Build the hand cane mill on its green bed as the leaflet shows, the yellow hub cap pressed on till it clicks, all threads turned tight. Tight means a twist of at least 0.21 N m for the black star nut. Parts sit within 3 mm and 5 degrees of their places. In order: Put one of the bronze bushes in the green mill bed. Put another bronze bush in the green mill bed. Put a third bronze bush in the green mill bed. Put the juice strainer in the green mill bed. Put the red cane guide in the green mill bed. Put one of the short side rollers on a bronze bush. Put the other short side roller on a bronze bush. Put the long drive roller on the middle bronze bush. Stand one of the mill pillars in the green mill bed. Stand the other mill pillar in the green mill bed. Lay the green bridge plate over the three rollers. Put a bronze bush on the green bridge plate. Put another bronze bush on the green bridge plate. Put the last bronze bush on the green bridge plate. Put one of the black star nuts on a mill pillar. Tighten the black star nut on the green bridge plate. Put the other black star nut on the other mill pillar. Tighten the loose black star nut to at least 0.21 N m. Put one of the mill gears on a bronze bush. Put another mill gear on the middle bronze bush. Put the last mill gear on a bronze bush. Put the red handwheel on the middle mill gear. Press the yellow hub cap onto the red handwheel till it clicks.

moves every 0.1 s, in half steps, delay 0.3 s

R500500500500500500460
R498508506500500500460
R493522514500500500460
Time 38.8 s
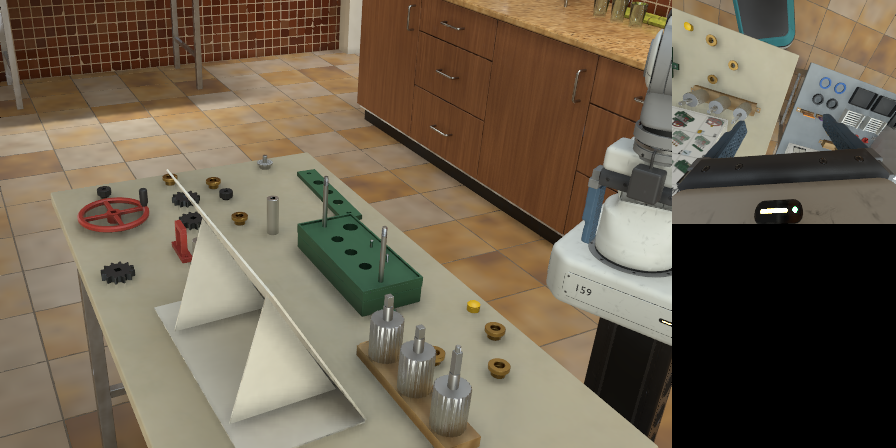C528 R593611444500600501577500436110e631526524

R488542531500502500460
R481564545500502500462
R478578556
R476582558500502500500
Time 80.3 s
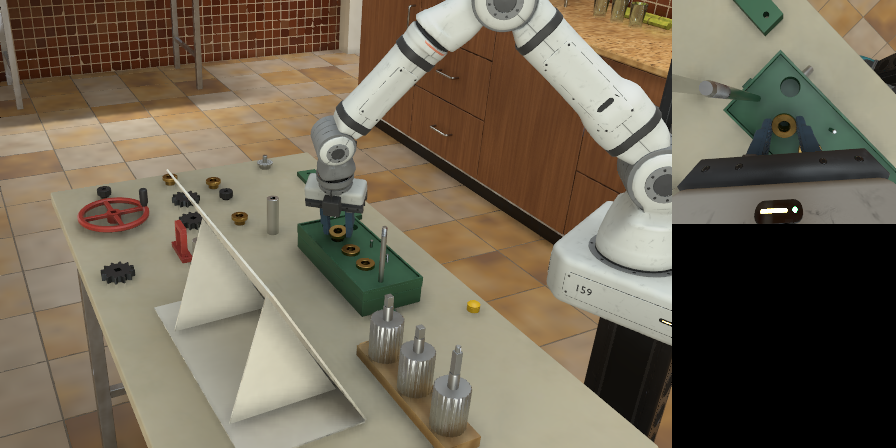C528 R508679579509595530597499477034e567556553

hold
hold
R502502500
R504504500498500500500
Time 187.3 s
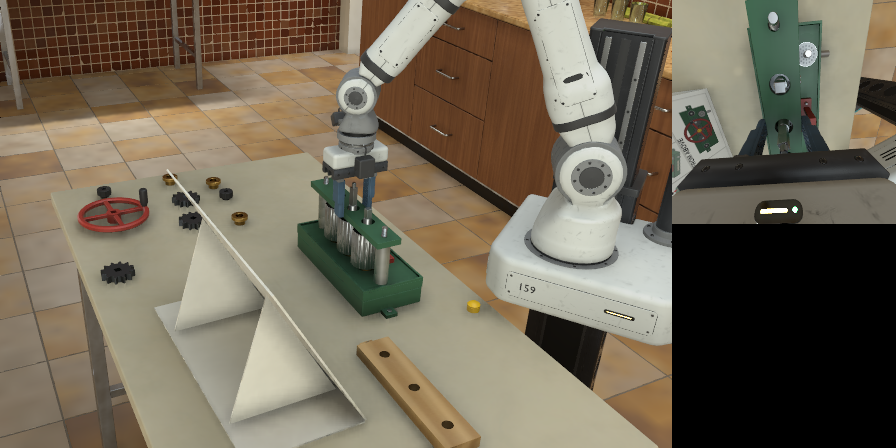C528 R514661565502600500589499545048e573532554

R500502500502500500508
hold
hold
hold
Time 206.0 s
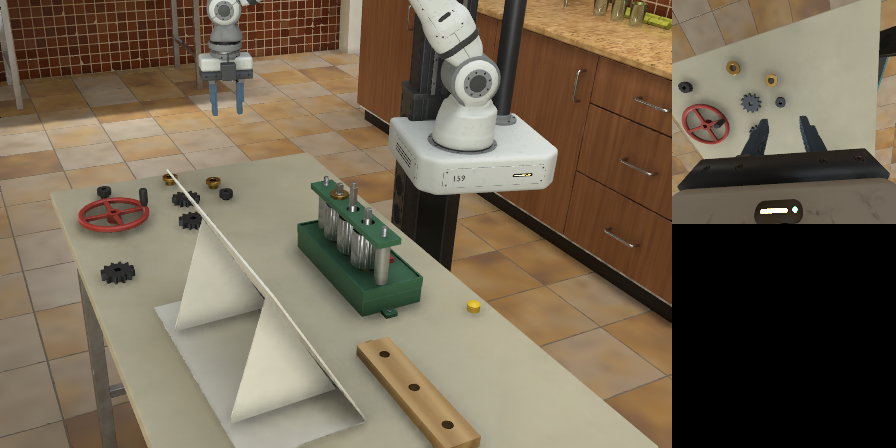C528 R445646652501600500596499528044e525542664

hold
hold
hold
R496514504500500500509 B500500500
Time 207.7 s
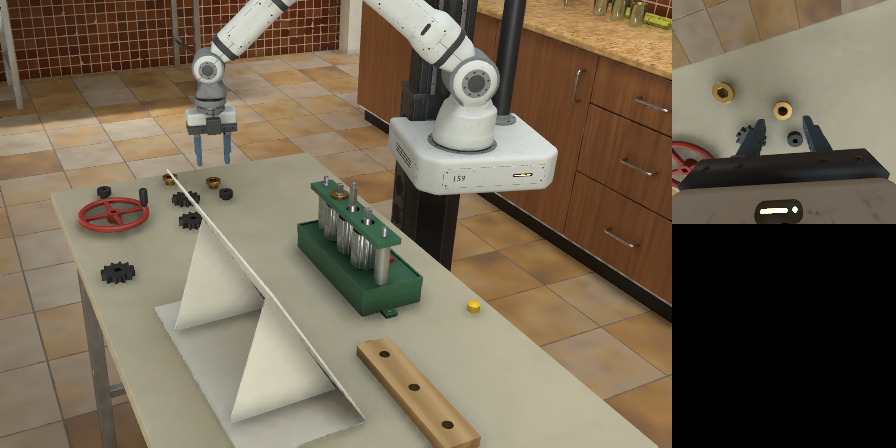C528 R434680660502600500596498529053e504560666

R500512500
R500526500
R501538499
R501540499
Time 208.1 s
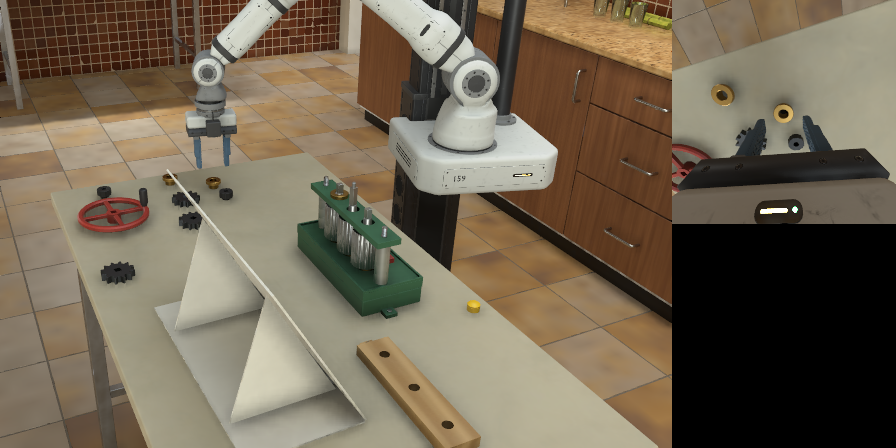C528 R434681660501600500596499528053e504561666

R500536500
R500526500
R500512500
hold
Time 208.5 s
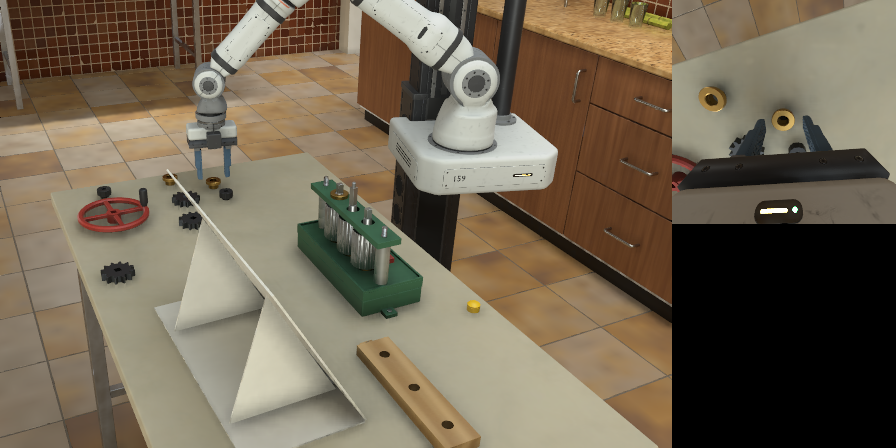C528 R435689660501600500596499528053e501565666

R500500500
hold
R500500500500498500460
R500500500500498500460
R500500500500500500460
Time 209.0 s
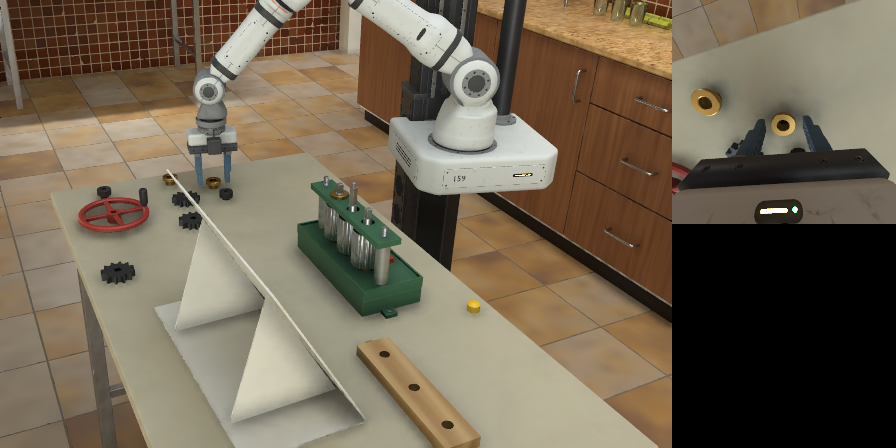C528 R434692660501600500596499528053e499567666

R500500500500500500460
R500500500500500500490
R500500500500500500490
R500500500500500500490
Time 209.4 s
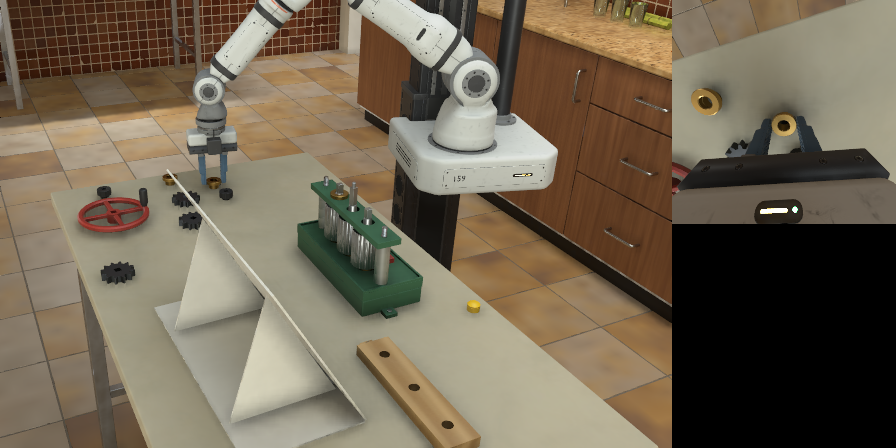C528 R434692660501600500596499529036e499567666

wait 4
R501480499
R505460493
R518444478
R536440459500498500500
R552444439500496500500
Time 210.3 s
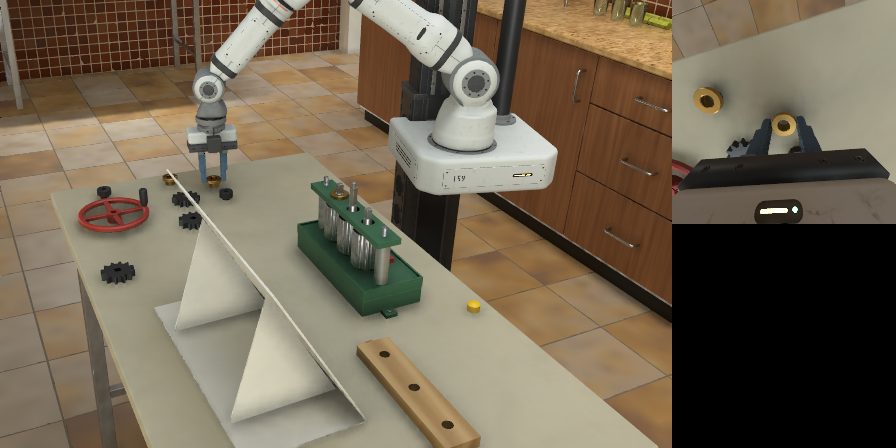C528 R434689660501600500596499529035e500566666

R563448426500496500500
R566452421499496499500
R567452420499496499500
R567454420500496497500
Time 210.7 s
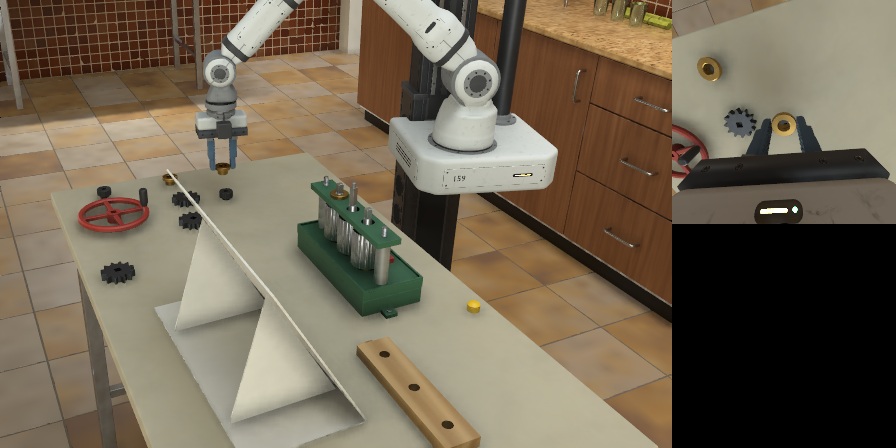C528 R443677650500600500595500531035e508556662

R567454420501496499500
R566454421500496500500
R566452421499496499500
R569452421499496499500
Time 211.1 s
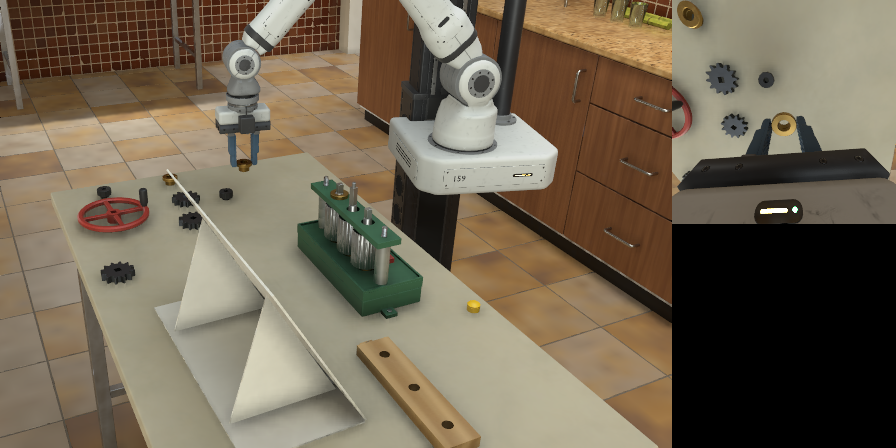C528 R457667633501600501594499534035e520546655

R567454420499496499500
R567454420500494500500
R566454421
R566454421499496499500
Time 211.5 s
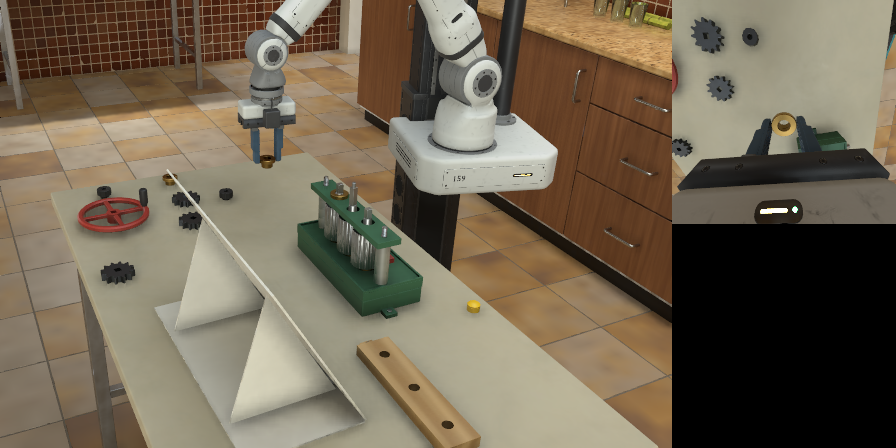C528 R471658617501600501593499536035e533539649

R569454421499496499500
R567458420499496499500
R569460418499496499500
R568464417499496499500
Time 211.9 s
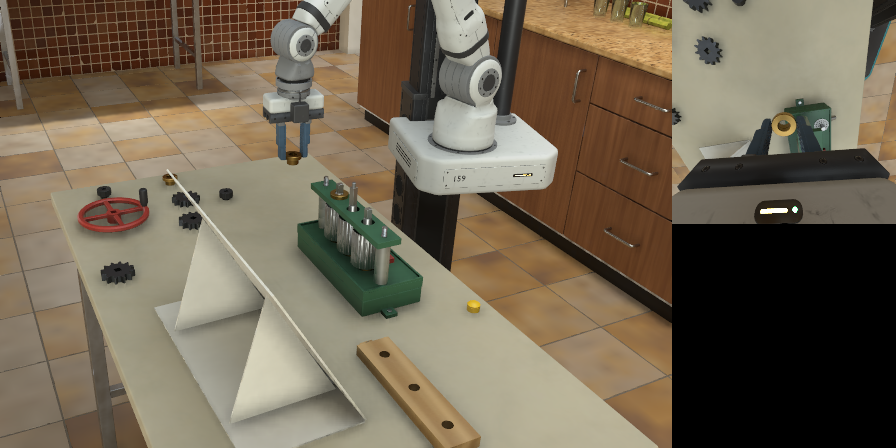C528 R487647598501600501592499540035e547534645

R570466417500494500500
R570474417
R566484421499496499500
R550498439499496499500
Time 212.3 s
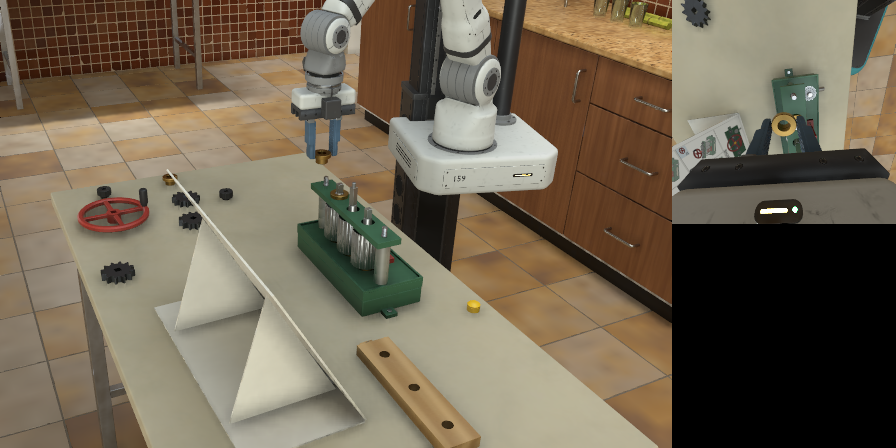C528 R500640582501600501591499542035e552533642

R533508459
R517506480
hold
hold
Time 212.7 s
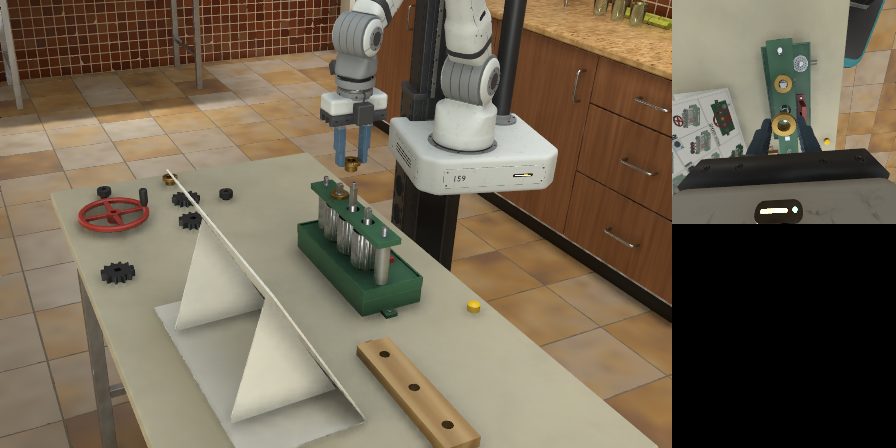C528 R513638567500600501589499545035e557534635

hold
R500514500
R499526501
R499530501
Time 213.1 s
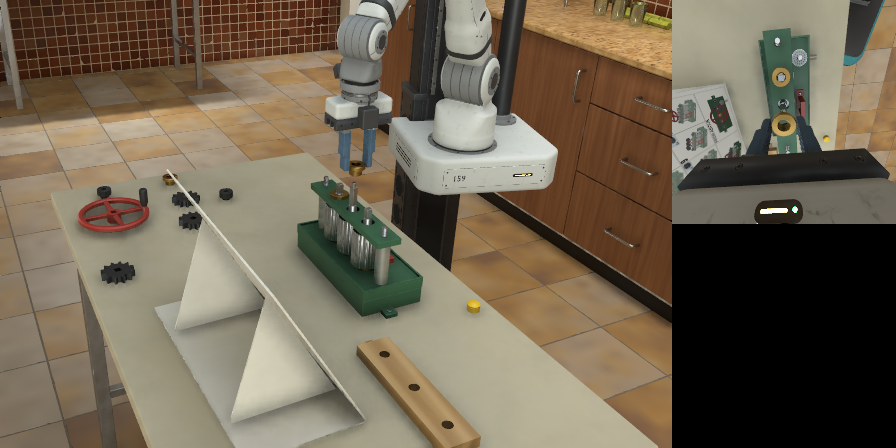C528 R514638566501600501589499545035e557534635

R499524501
R500518500
R500514500
hold
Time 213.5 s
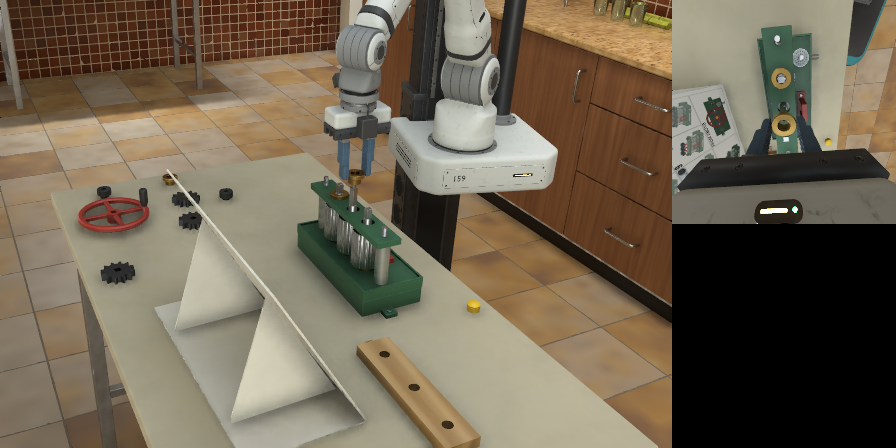C528 R513643566501600501589499545035e556535633

hold
hold
hold
R500512500
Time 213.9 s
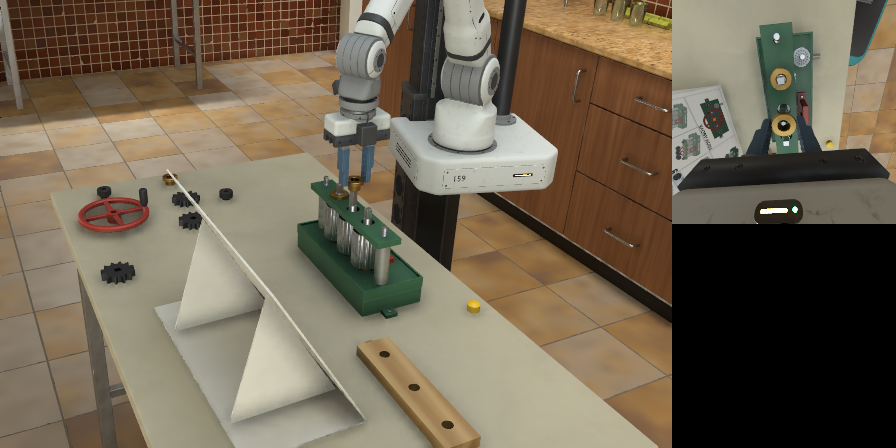C528 R514645566501600501589499545035e555536632

R500526500
R500540500
R500542500
R500534500
R500522500
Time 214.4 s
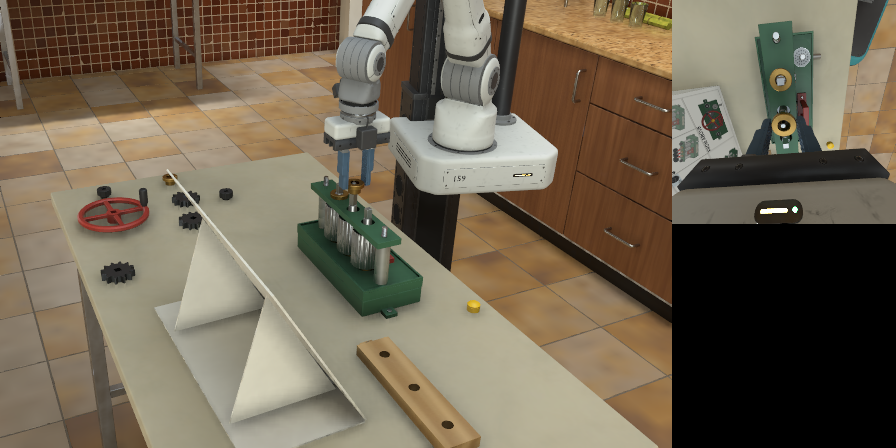C528 R514648566501600501589499545035e555537631

R500516500
R500514500
R500514500
R500514500
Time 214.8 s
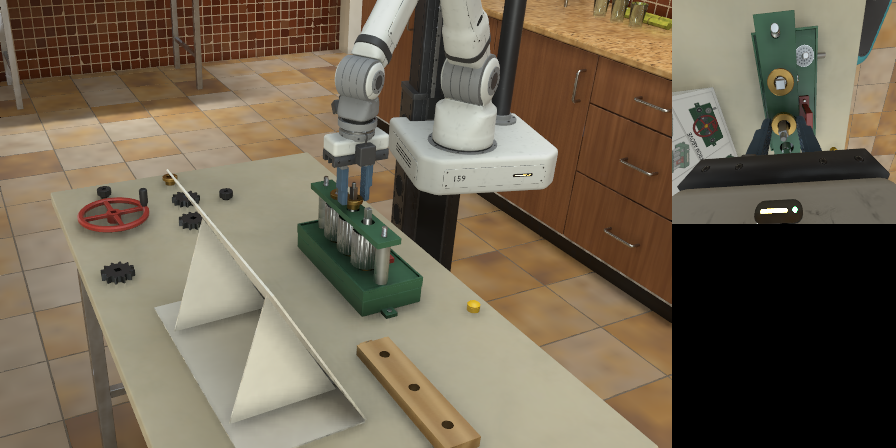C528 R513655566501600501589499545035e553539628

R500510500
hold
hold
R501504501500500500510
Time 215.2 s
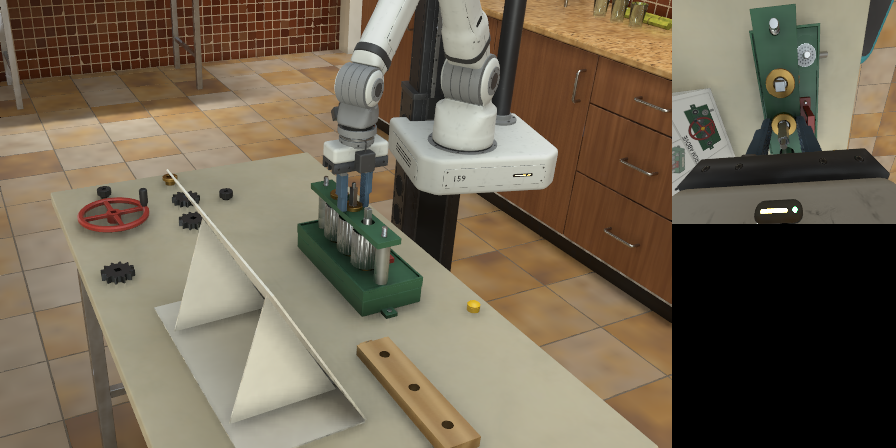C528 R513659566501600501589499545035e552540626

R501504501500500500509
hold
hold
R500502500
hold
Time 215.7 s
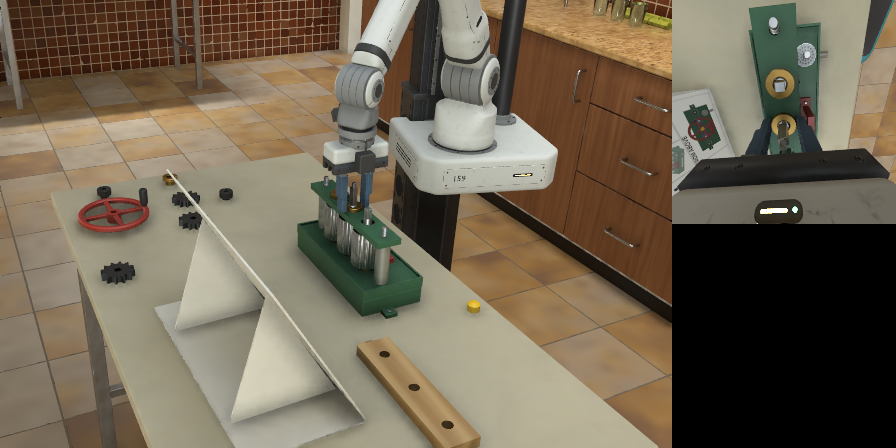C528 R514659566501600501589499545040e552540626

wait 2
R500484500500500500509
R500462500
R499432501
R496414504
R487428512
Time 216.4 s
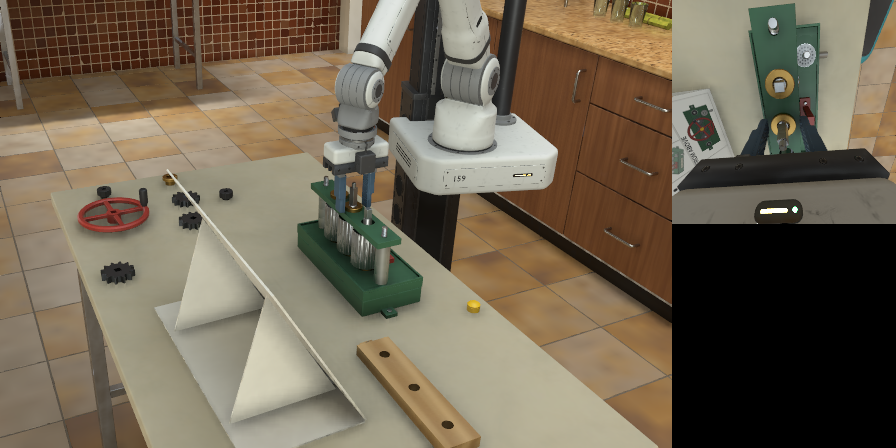C528 R514658566501600501589499545046e552540627

R473456524
R451488544
R434506561
R423518570
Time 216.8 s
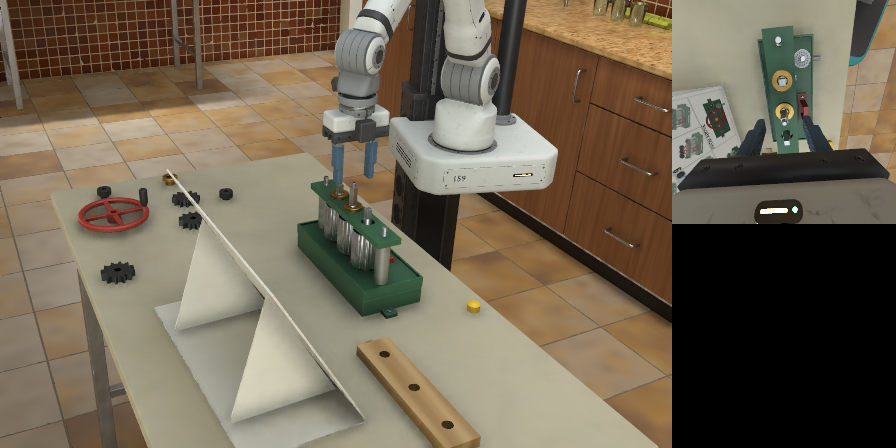C528 R512643567500600500589499545053e556535633

R420524573
R420526573
R422526574
R420528573
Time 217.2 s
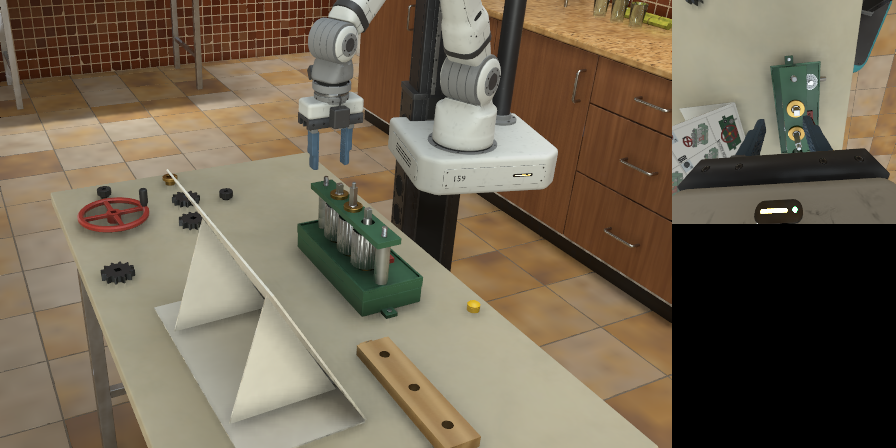C528 R500643579501600500589499545053e551535638

R420532573
R422534571
R422532571
R422532571
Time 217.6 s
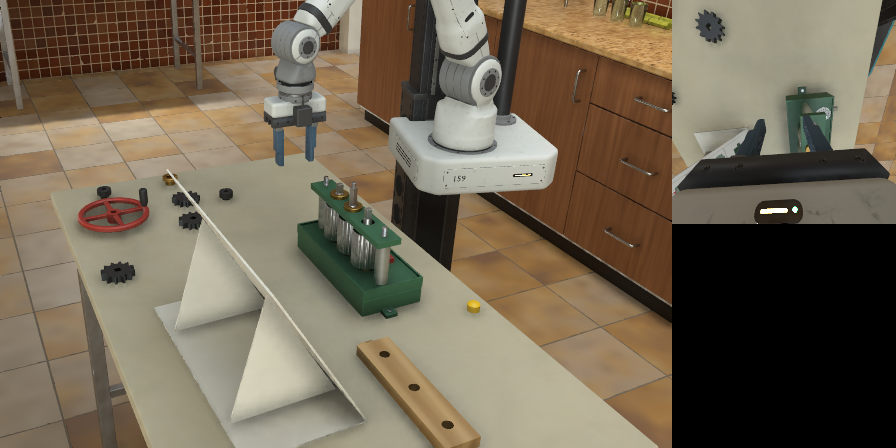C528 R483649594501600500589499545053e542537642

R422534571
R422534571
R422534571
R422532571
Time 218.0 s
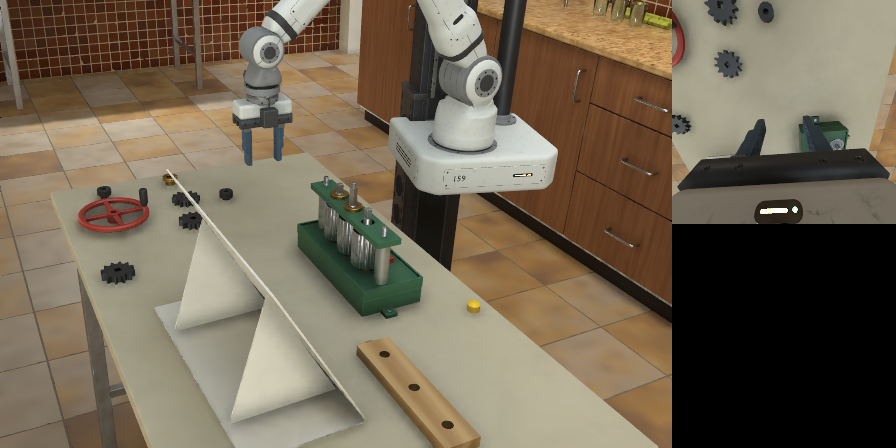C528 R466656610501600500589499545053e531541645

R422532571
R422534571
R425534572
R423534570
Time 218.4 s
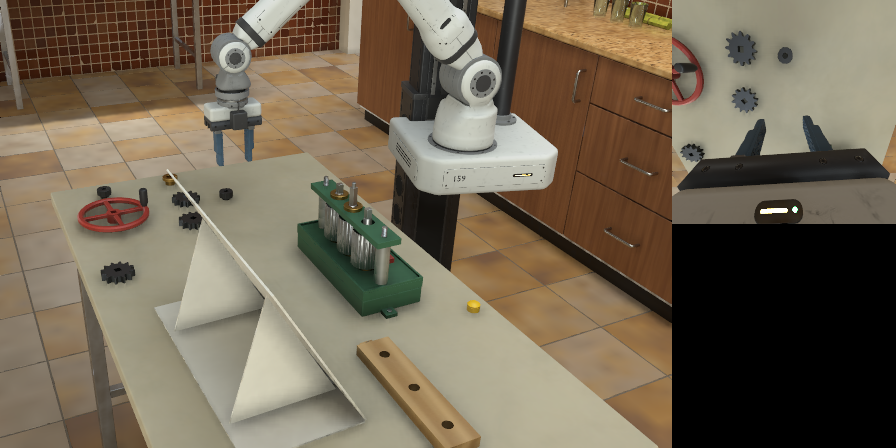C528 R449663625501600500589499545053e519548650

R422532571
R422534571
R422534571
R425532569
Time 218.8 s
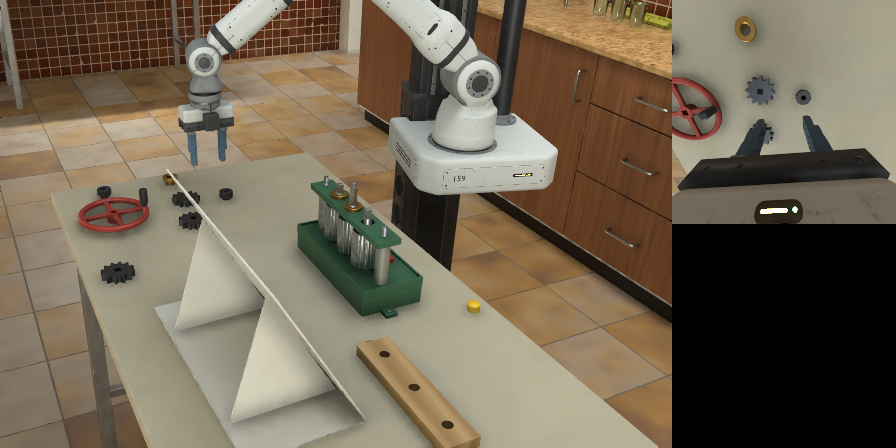C528 R433670640501600500589499545053e507558656

R429530565
R444524551
R462516535
R482508516
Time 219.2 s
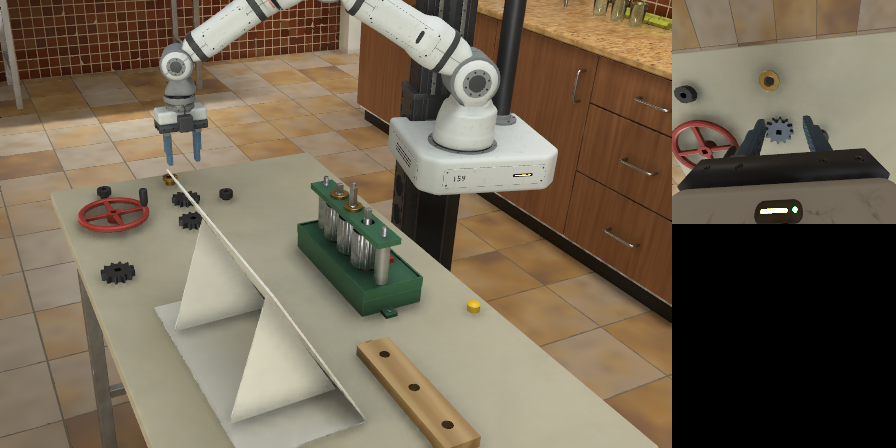C528 R417677655502600500589499545053e496572664

hold
hold
hold
hold
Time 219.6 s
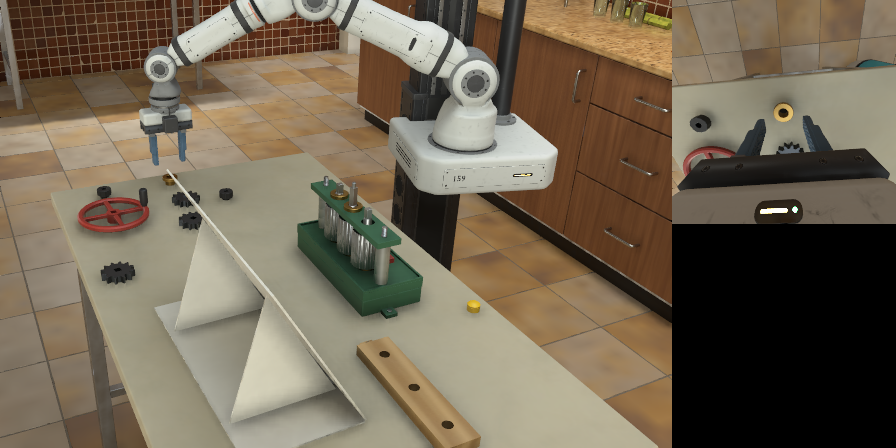C528 R408681663501600500589499545053e491581668

R500512500
R500526500
R500538500
R500542500
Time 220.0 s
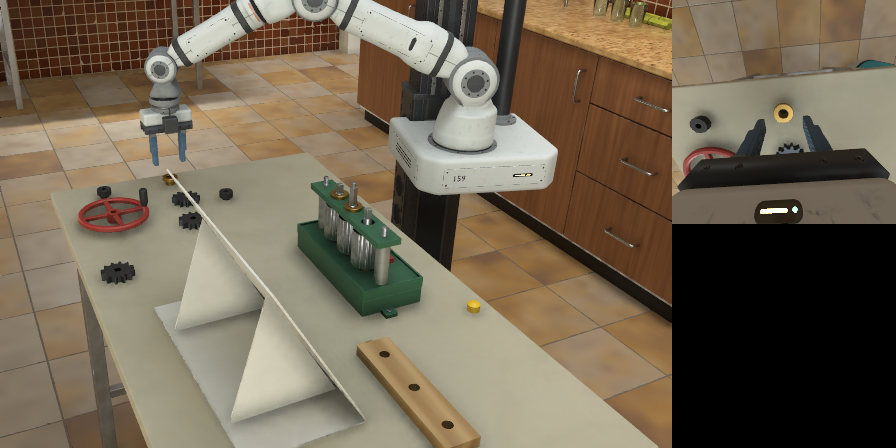C528 R408681663501600500589499545053e491581668

R500536500
R499524499
R501512499
hold
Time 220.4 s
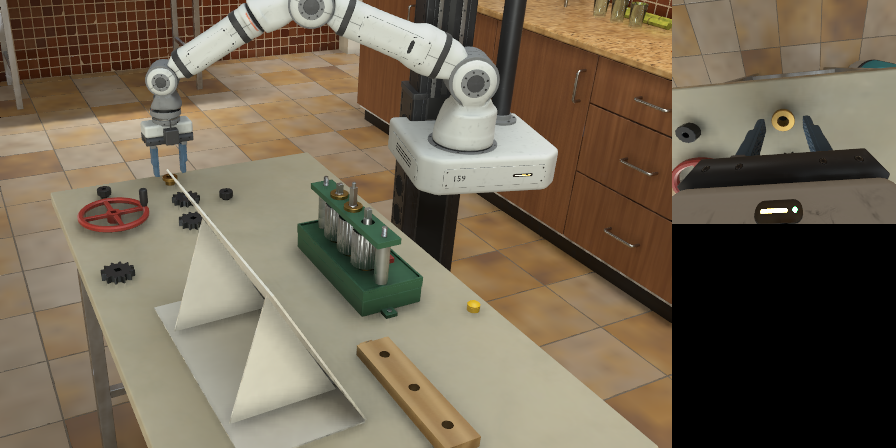C528 R408689663501600500589499545053e489585668

R500500500
hold
R500500500500500500460
R500500500500500500460
R500500500500500500460
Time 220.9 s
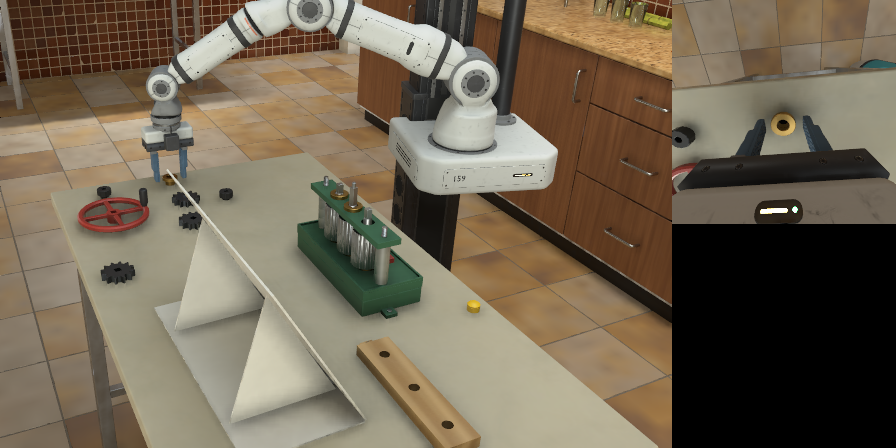C528 R408692663501600500589499545053e488587668

R500500500500500500460
R500498500500500500460
hold
hold
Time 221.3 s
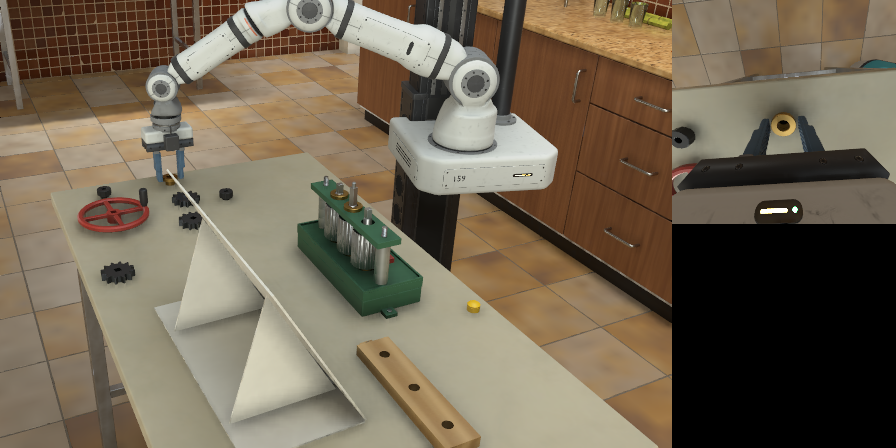C528 R408692663501600500589499545036e488587668

hold
R504482496
R512462489
R531446469
R552444450
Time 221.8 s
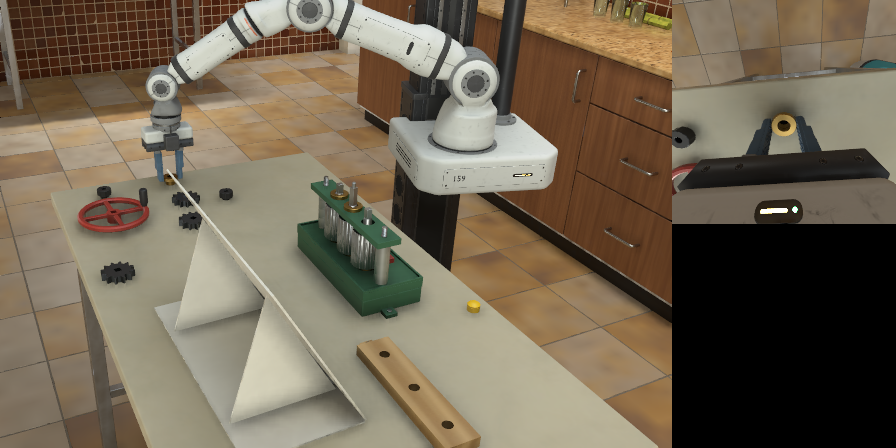C528 R408692663501600500589499545035e488587668

R567448434
R574456427
R576460426
R576460426
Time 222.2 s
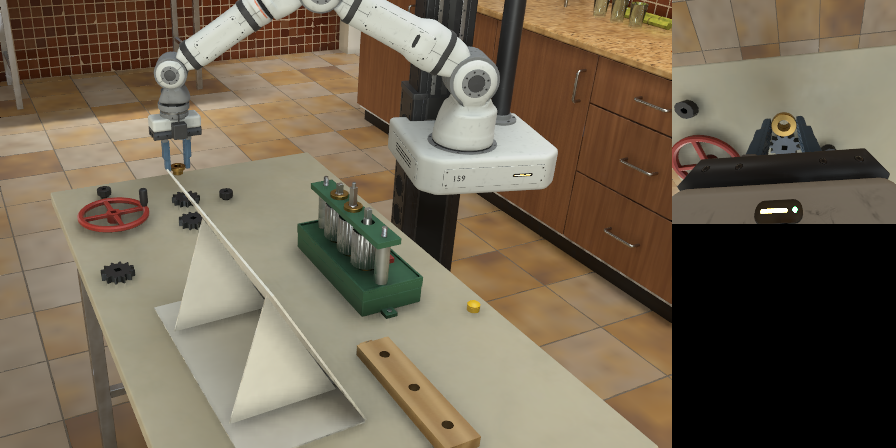C528 R416681656500600500589500545035e494576665

R576460426
R576460426
R576460426
R576460426
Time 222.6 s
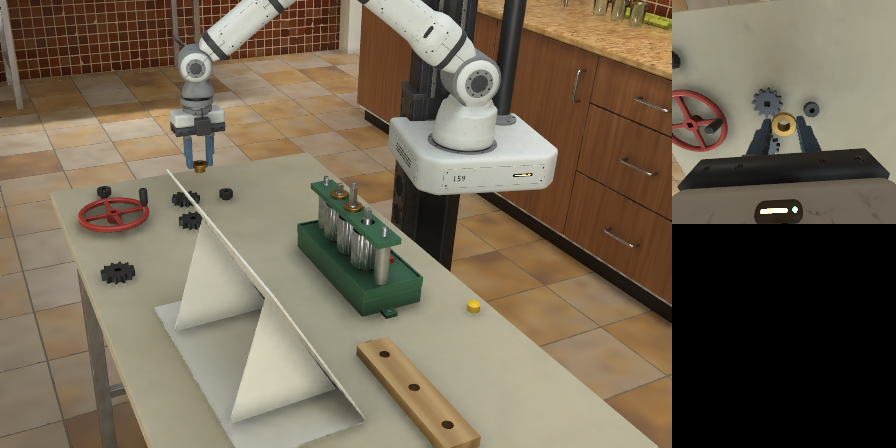C528 R432672640500600500589499545035e505561657

R576460426
R576462426
R576462426
R576460426
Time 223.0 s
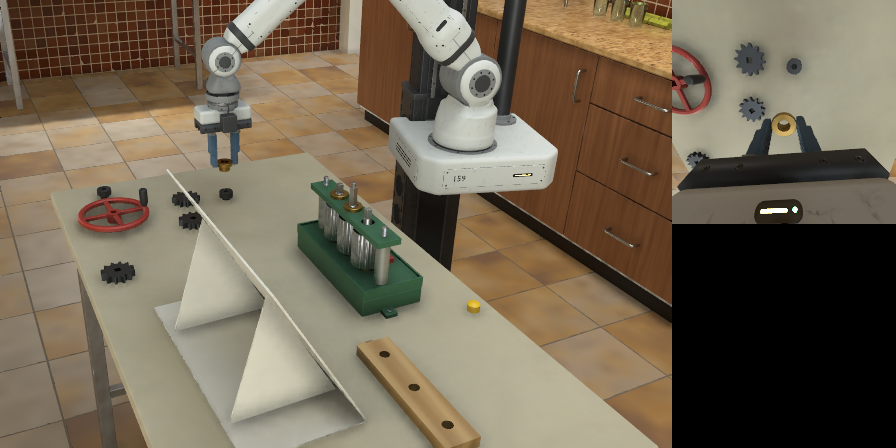C528 R448664624500600500589499545035e517551650

R576460426
R576460426
R576462426
R576460426
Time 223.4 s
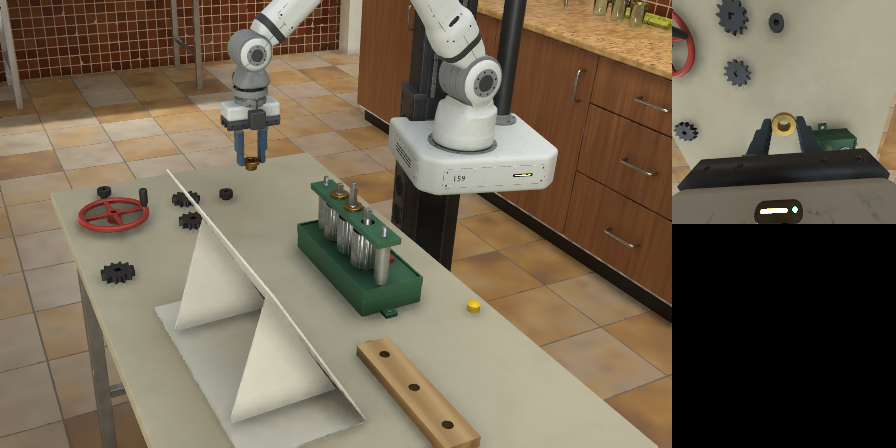C528 R464656608500600501589499545035e529543645

R577460427
R576460426
R576462426
R576462426
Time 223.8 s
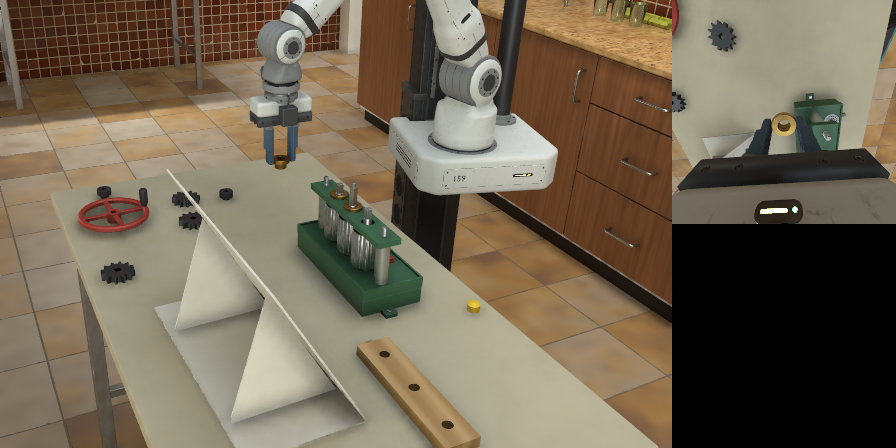C528 R482646590500600501589499545035e542537640

R576462426
R577466424
R579480423
R577496424
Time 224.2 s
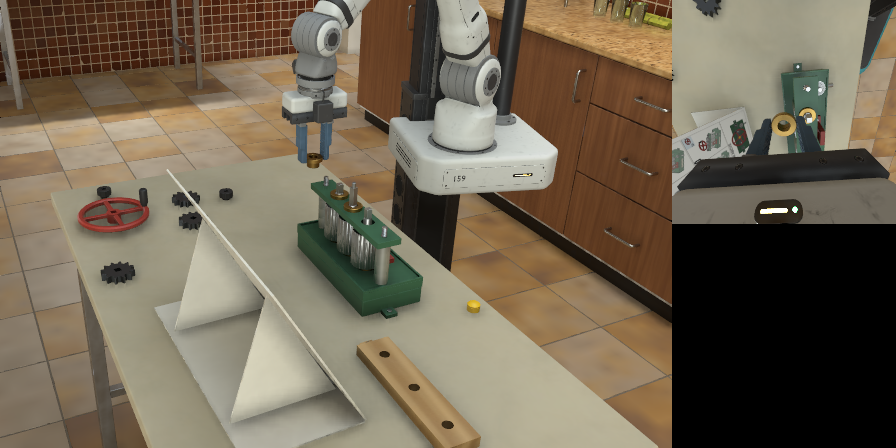C528 R496639577500600501589499545035e549536638

R570518431
R558538442
R539544459
R522540480
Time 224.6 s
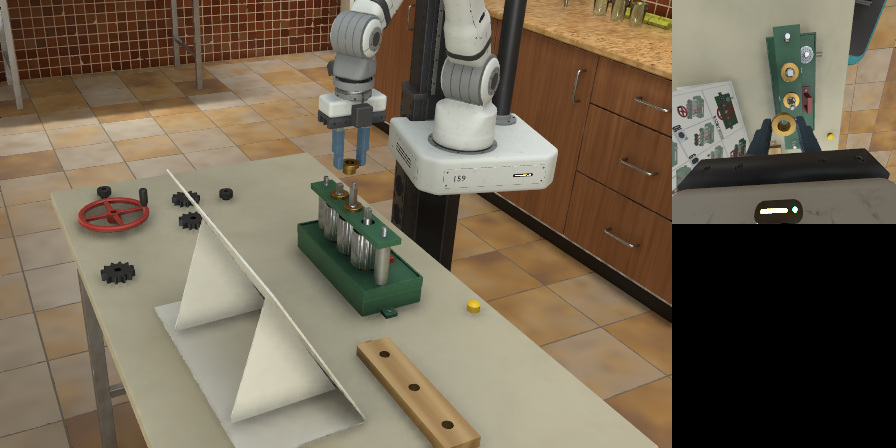C528 R513636561500600501589499545035e556536632

R509522492
R501506499
hold
hold
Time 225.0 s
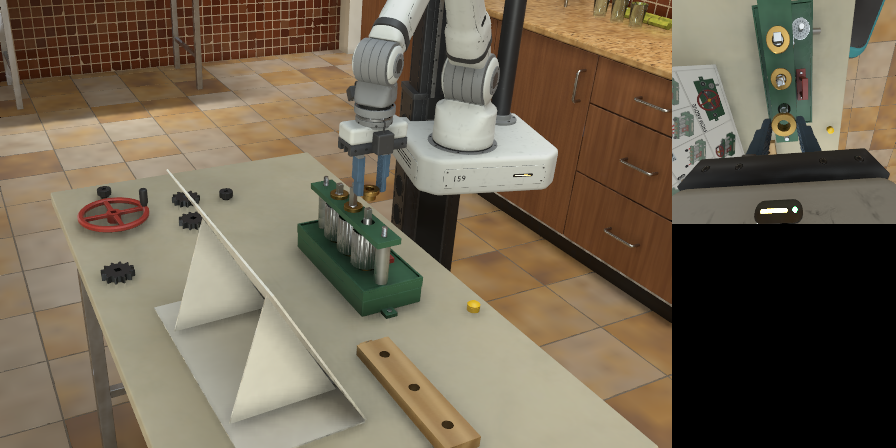C528 R520645553501600501589499545035e557539625

hold
R499508501
R499518501
R499520501
R501514501
